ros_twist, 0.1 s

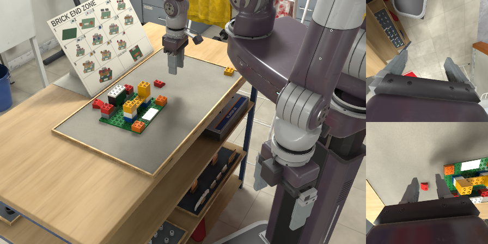R 142 -456 123, 1 1 -100, 81 58 1, 43. L 316 265 259, 0 0 -100, 0 100 0, 94. Base. Camera 713 592 832, -39 -68 -62, -87 49 1

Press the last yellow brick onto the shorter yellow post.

right_twist: {linear: {x: -0.267, y: -0.027, z: -0.045}, angular: {x: 0.00, y: 0.00, z: 0.00}}
right_gripper: {position: 0.043}
left_twist: {linear: {x: 0.000, y: 0.000, z: 0.000}, angular: {x: 0.00, y: 0.00, z: 0.00}}
left_gripper: {position: 0.094}
cmd_vel: {linear: {x: 0.000, y: 0.000}, angular: {z: 0.00}}
